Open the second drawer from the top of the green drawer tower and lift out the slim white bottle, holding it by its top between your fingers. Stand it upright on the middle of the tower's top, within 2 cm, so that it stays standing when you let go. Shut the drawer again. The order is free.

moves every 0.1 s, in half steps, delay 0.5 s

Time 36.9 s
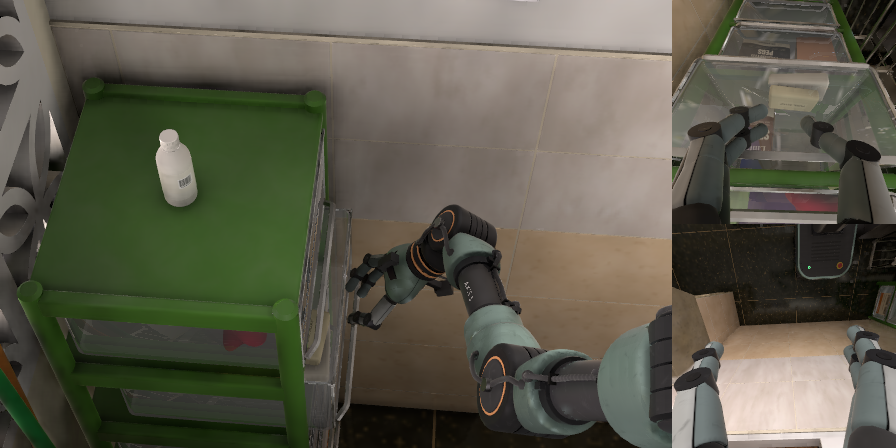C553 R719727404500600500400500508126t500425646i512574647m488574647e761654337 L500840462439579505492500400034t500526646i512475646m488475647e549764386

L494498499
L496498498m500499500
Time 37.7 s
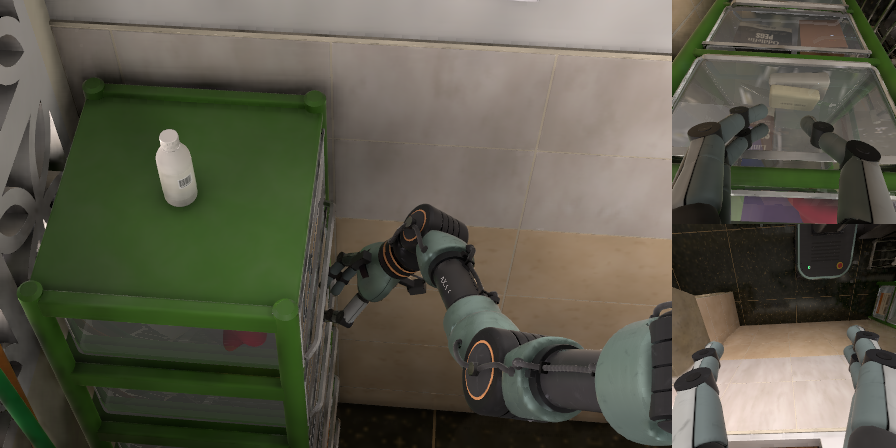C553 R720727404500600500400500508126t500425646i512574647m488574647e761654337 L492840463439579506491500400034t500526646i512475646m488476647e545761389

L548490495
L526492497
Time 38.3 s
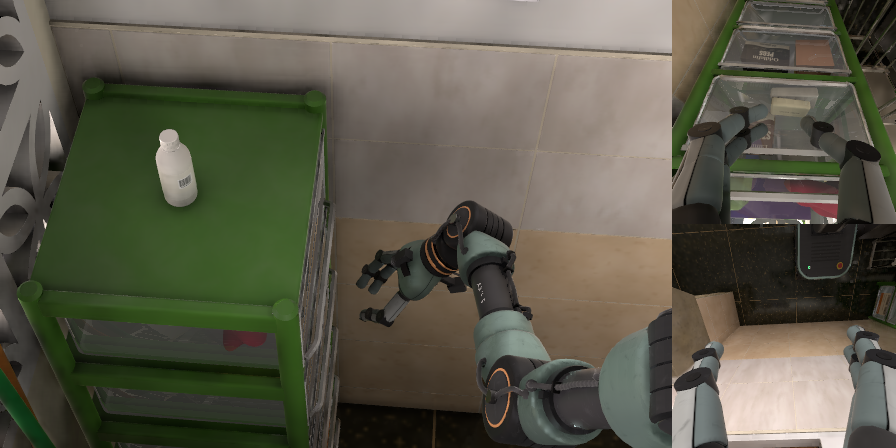C553 R720727404500600500400500508126t500425646i512574647m488574647e761654337 L508836462439579505492500400034t500526646i512475646m488475647e551766383

hold
hold
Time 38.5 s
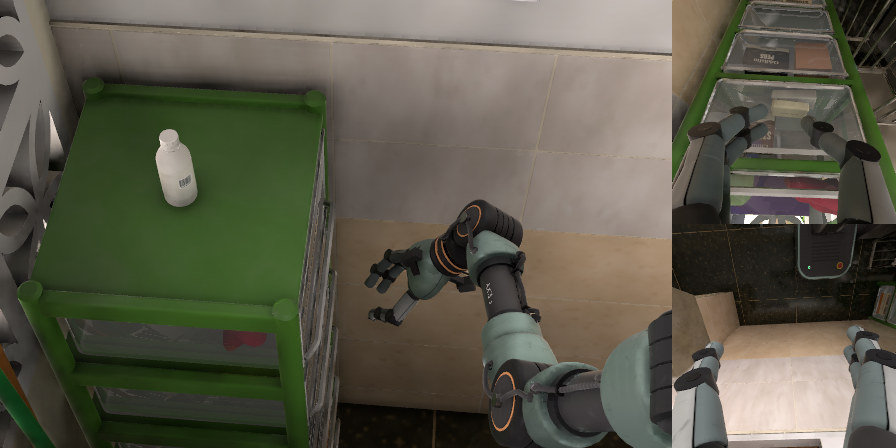C553 R719727404500600500400500508126t500425646i512574647m488574647e761654337 L510836461439579505492500400034t500526646i512475646m488475647e552767383

hold
hold
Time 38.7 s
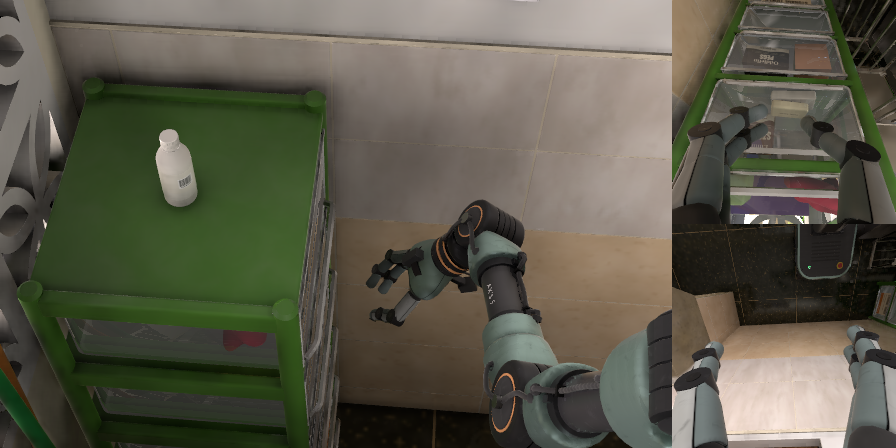C553 R719727404500600500400500508126t500425646i512574647m488574647e761654337 L511836461439579505492500400034t500526646i512475646m488475647e553767382

hold
hold
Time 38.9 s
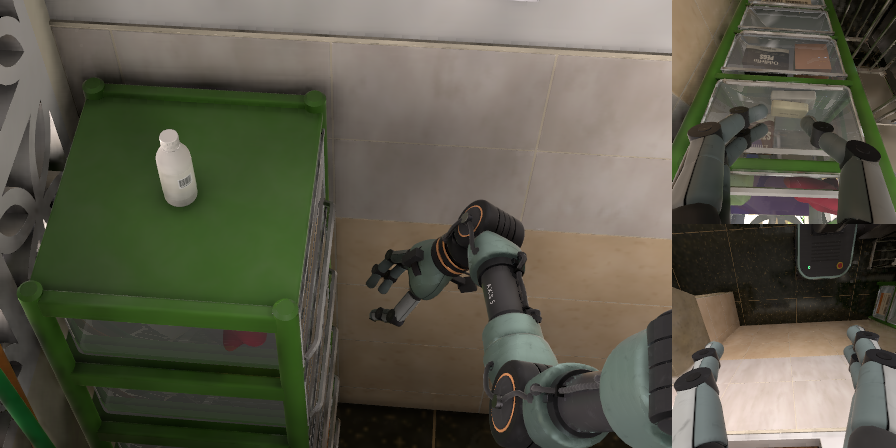C553 R719727404500600500400500508126t500425646i512574647m488574647e761654337 L511836461439579505492500400034t500526646i512475646m488475647e553767382

hold
hold
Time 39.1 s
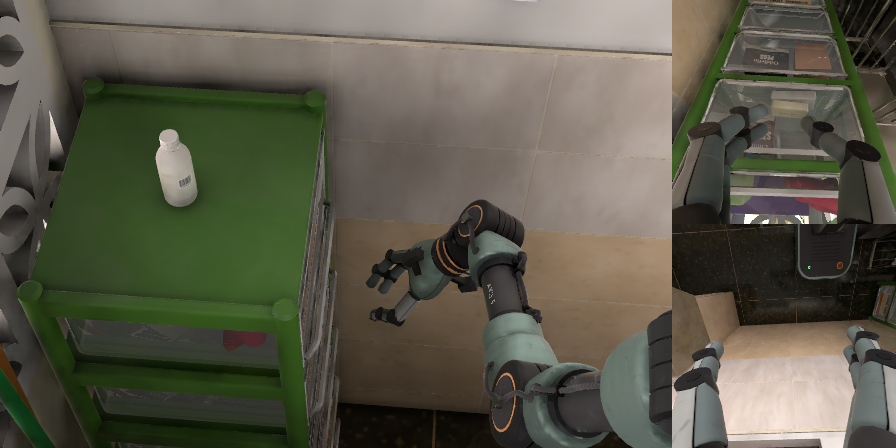C553 R719727404500600500400500508126t500425646i512574647m488574647e761654337 L511836461439579505492500400034t500526646i512475646m488475647e553767382

hold
hold
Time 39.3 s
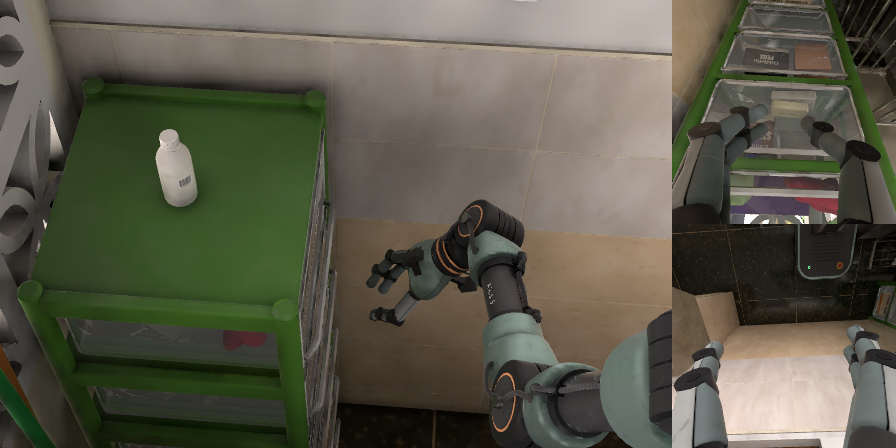C553 R719727404500600500400500508126t500425646i512574647m488574647e761654337 L511836461439579505492500400034t500526646i512475646m488475647e553767382

done
